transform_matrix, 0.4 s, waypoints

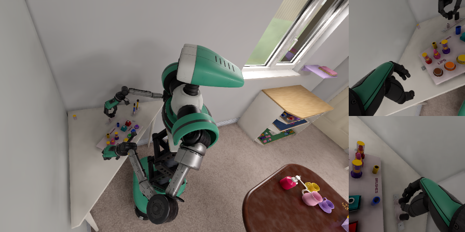R 422 -300 86, 3 2 -100, 92 39 3, 13, tips 15 31 124, 24 60 125, 6 58 125, -10 40 64, -21 39 58. L 375 74 122, 0 0 -100, -90 43 0, 38, tips 15 -21 125, 24 -73 126, 6 -73 126, -10 -40 66, -21 -39 60. Base. Camera 292 571 1019, -28 -66 -70, -96 16 23
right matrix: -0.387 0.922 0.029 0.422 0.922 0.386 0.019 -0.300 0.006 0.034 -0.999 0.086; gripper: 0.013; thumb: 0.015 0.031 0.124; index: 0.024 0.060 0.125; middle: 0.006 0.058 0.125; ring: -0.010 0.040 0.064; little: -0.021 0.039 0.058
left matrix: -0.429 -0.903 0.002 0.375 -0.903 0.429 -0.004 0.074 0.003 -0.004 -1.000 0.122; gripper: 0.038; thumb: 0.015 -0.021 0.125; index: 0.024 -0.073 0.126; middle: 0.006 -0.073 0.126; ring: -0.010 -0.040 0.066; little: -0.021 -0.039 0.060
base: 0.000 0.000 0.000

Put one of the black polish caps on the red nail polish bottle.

right matrix: -0.612 0.791 0.018 0.354 0.791 0.612 0.021 -0.278 0.006 0.027 -1.000 0.106; gripper: 0.001; thumb: 0.016 0.044 0.120; index: 0.022 0.053 0.123; middle: 0.005 0.052 0.122; ring: -0.010 0.040 0.060; little: -0.021 0.040 0.054
left matrix: -0.430 -0.903 0.003 0.375 -0.903 0.430 -0.004 0.074 0.003 -0.004 -1.000 0.123; thumb: 0.015 -0.020 0.125; little: -0.021 -0.040 0.058
